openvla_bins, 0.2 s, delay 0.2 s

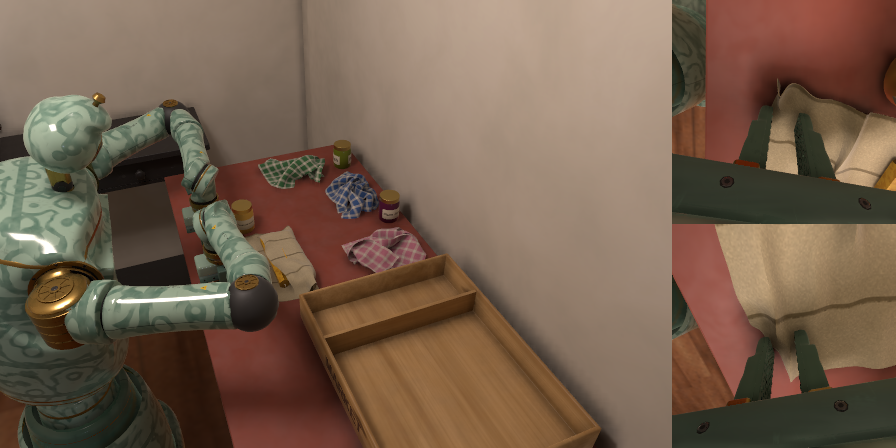R -248 165 1272, 1 80 60, 93 -23 28, 21. L -316 58 1416, 1 80 60, 94 -22 28, 23. Base. Camera 906, -1 -80 -60

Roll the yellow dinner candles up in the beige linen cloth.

128 128 128 127 128 127 36 127 128 128 128 128 128 39 128 128 128
